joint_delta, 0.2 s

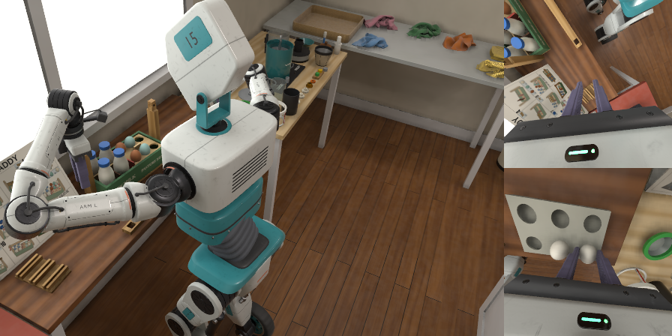R joints 87 52 -109 39 -79 87 -23, 473 -579 42, -22 -3 -98, 14 -99 0, 42. L joints 118 68 -80 123 -60 113 -44, 310 290 323, 0 0 -100, -96 28 0, 26. Torso joints 361. Base. Camera -592 800 1184, 42 -64 -64, -81 -59 6

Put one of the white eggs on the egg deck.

R522509500518492517508498 L500501500501500500500500 B500500500
